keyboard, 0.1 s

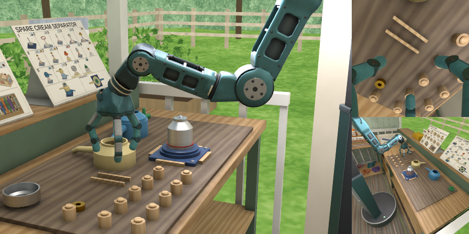R -150 370 1077, -2 100 1, 96 3 -29, 88, tips 0 -52 152, 45 26 152, -45 26 152. Base. Camera 491, 0 26 97, 100 0 0

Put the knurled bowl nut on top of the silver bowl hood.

> a12 f8 s18 q3
